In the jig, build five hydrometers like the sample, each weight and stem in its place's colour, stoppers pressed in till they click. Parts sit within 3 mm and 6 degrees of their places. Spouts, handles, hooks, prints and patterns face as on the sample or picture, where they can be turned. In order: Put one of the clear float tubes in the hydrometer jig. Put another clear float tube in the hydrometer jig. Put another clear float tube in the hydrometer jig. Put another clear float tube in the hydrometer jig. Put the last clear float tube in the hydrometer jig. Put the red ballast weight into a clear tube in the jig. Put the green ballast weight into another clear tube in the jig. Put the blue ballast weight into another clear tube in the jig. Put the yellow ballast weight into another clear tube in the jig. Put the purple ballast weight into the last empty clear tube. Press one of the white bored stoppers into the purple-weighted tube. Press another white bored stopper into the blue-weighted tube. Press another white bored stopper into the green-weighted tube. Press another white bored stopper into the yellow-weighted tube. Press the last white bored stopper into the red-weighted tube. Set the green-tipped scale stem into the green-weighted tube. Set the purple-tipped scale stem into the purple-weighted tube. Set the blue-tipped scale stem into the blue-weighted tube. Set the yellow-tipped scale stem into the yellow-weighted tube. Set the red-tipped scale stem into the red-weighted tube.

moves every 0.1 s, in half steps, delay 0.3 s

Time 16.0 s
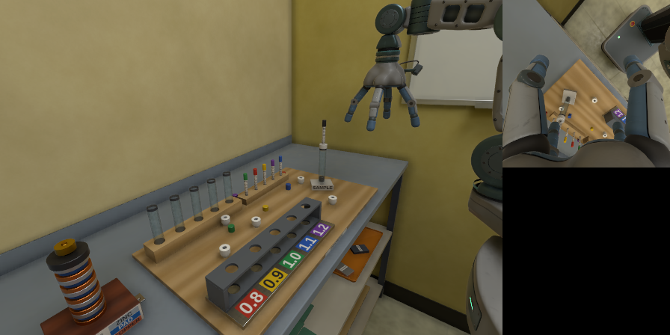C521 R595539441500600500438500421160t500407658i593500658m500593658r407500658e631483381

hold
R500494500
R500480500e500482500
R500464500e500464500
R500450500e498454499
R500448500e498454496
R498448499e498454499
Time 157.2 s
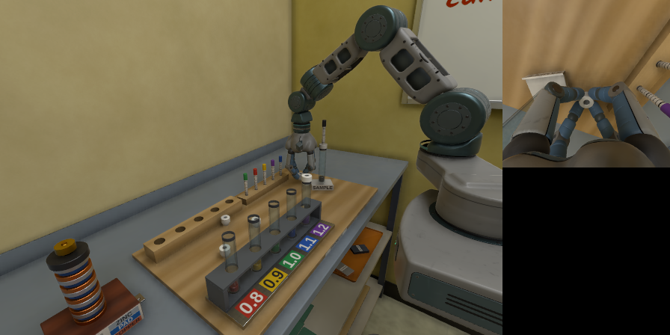C521 R540588462500600500445500584017t500483656i518500656m500519657r482500657e582479422

R478428415500470500500
R479430413500472500500
R478432411498472499500
R478438408498470499500
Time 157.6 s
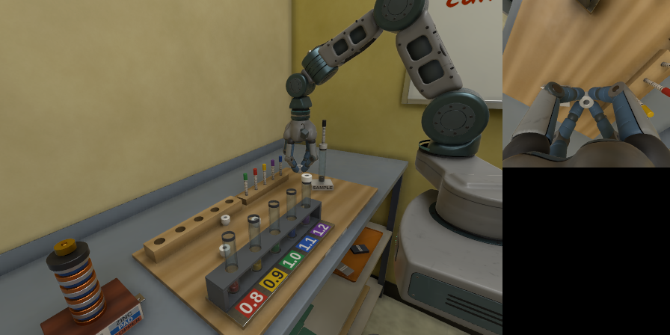C521 R535571442499600501427499568017t500483656i518500656m500519657r482500657e587470410

R476444404498470499500
R473454400498472499500
R474464396498472499500
R474474393498470499500
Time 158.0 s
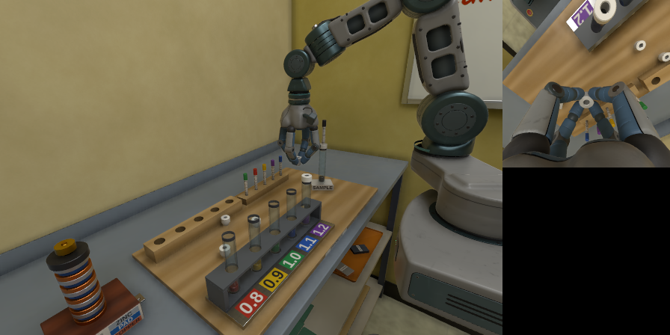C521 R531560425499600501415499553017t500483656i518500656m500519657r482500657e592465400

R474478393498470499500
R474482393498472499500
R475482398498474499500
R480486419500478500500
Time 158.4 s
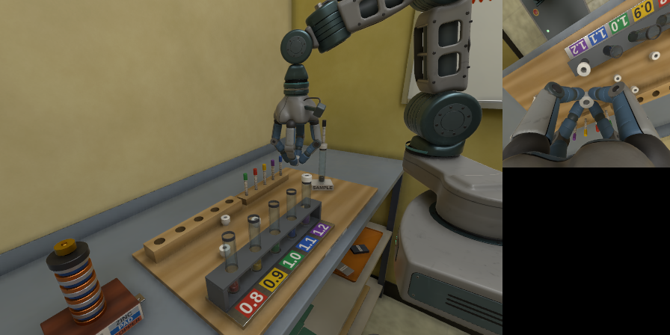C521 R525553402500600500406500534017t500483656i518500656m500519657r482500657e593464395

R487490448500486500500
R494496474498492499500
hold
hold
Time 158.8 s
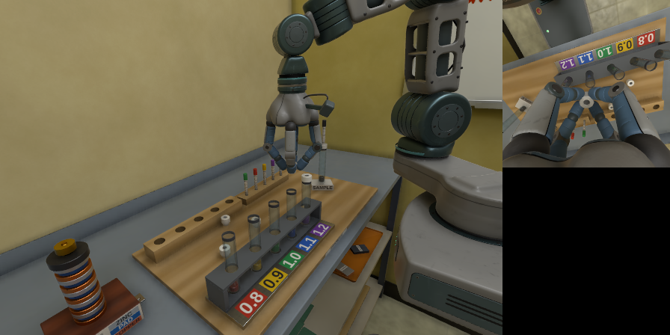C521 R521550384500600501402500518017t500483656i518500656m500519657r482500657e589464392

Rt500525485
hold
hold
hold
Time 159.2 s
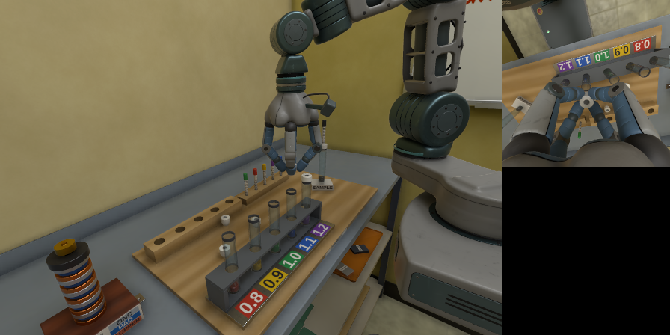C521 R520550384501600500402501517017t500483656i518500656m500519657r482500657e588464392

R502520501
R501540503
R501548503
R500544500
R501534498
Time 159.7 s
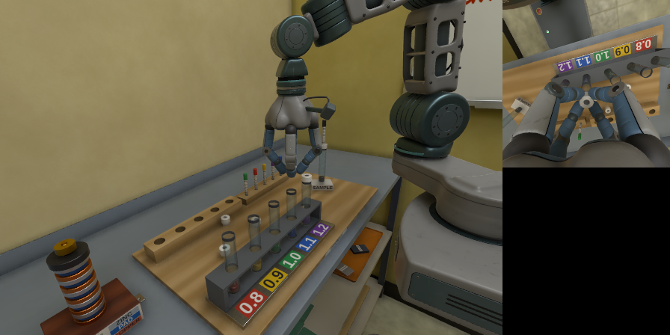C521 R521556384501600500402501518017t500483656i518500656m500519657r482500657e587464392

R500524500
R500520500
R500518500
hold
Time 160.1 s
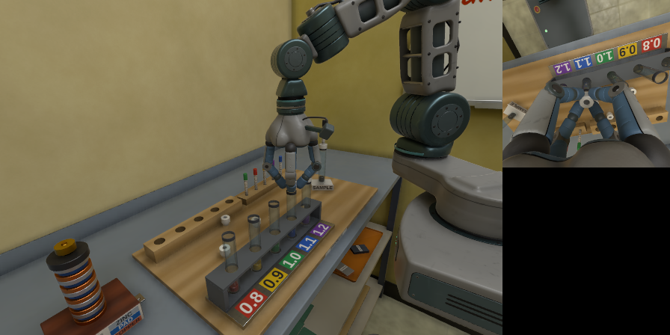C521 R521562384501600500402501518017t500483656i518500656m500519657r482500657e584464392

R502510501500500500500
hold
hold
R500514500i462501470r539501470
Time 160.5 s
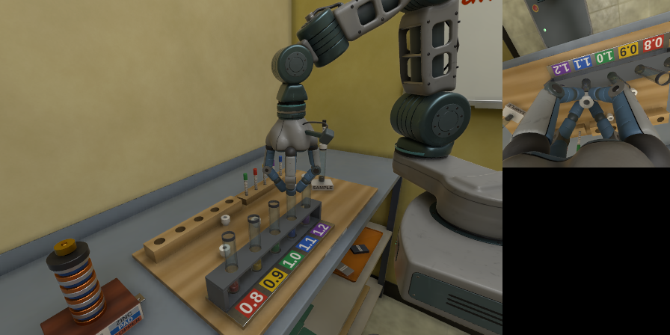C521 R520563384500600500402500518017t500482656i518500656m500519657r482500657e584464392

R500518500
R502520501t500526483i462500471
R502522501
R502522501
hold
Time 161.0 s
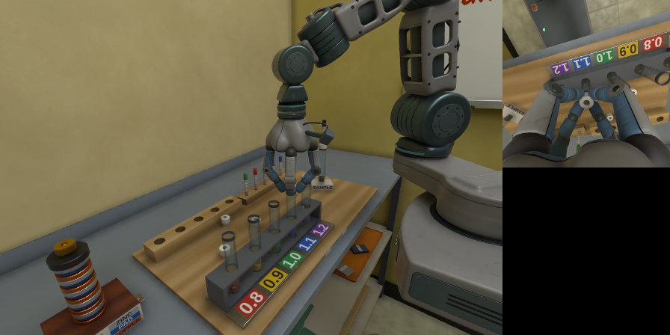C521 R520563384499600500402499518017t500483656i518500656m500518657r482500657e584464392

Re498508499
hold
hold
R502512501t500520489i470500481m500469480r531500480
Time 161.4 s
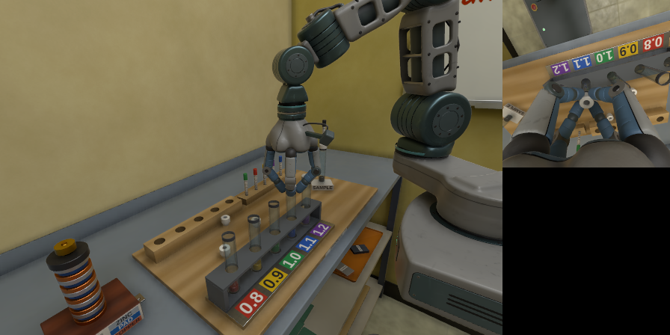C521 R520564384499600500402499518017t500482656i518500656m500518656r482500656e584465392

R502504501t500507497i489500495m500489495r511500495
Rt500499500i501500500m500501500r499500500
Rt500497500i503500500m500503500r497500500
Rt500496500i504500500m500504500r496500500
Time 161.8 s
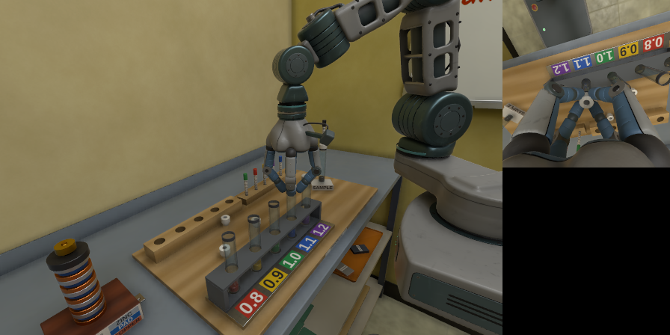C521 R520563384500600500402500518018t500482656i519500656m500519657r482500657e584465392

hold
R500500500
Rt500498500i502500500m500502500r497500500
R500498500t500496500i504500500m500504500r496500500
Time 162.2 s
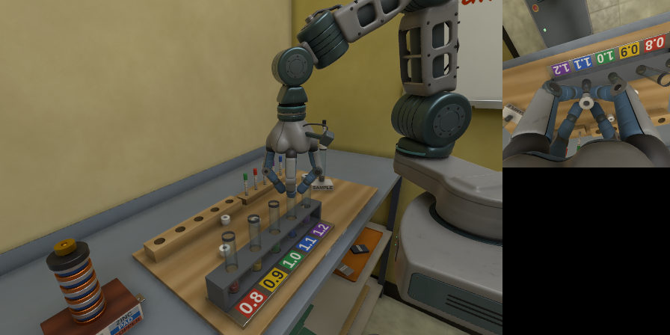C521 R521564384500600500402500518026t500478656i523500657m500523657r477500657e584465392

R500492500t500496501i504500501
R500486500
R500476500
R495468504r499500500
R476460518500502500500
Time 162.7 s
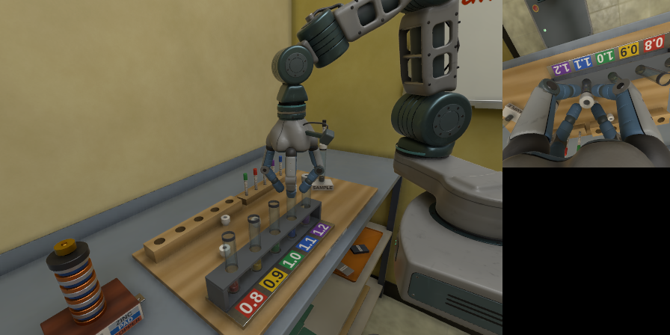C521 R521562384500600500402500518034t500473657i527500657m500527657r474500657e584465392

R453462534500504500500
R437492547500506500500e447516507
R432530551500506500500e434526511
R443562546500506500500
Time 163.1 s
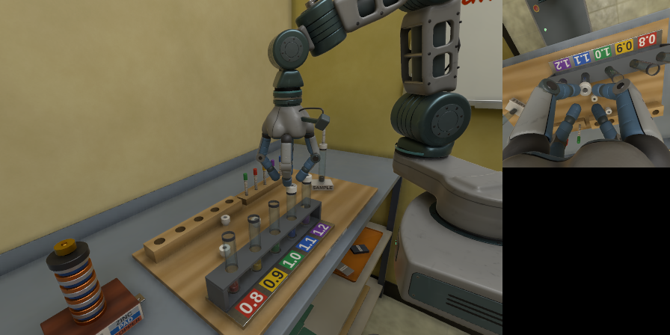C521 R516555388500600500402500519035t500473657i527500658m500527657r473500657e583465392

R451582537502506501500
R462592527
R471590521501504503500
R481572514
